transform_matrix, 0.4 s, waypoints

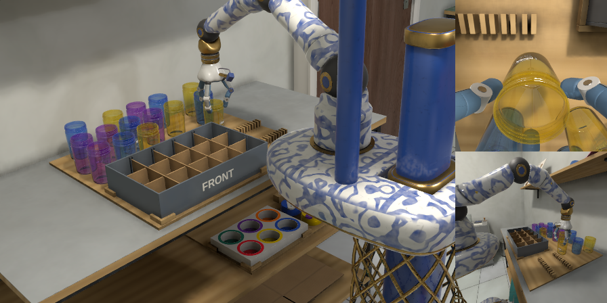R 644 -96 112, 0 1 -100, 50 86 1, 61, tips 0 -38 147, 33 20 147, -33 19 147. Base. Camera -712 1104 803, 66 -61 -43, -70 -72 -5
matrix: -0.864 0.503 0.001 0.644 0.503 0.864 0.006 -0.096 0.003 0.006 -1.000 0.112; gripper: 0.061; thumb: 0.000 -0.038 0.147; index: 0.033 0.020 0.147; middle: -0.033 0.019 0.147
base: 0.000 0.000 0.000

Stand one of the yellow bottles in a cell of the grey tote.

matrix: -0.864 0.503 0.001 0.637 0.503 0.864 0.007 -0.091 0.002 0.007 -1.000 0.136; gripper: 0.045; thumb: 0.000 -0.030 0.144; index: 0.022 0.013 0.143; middle: -0.022 0.012 0.144
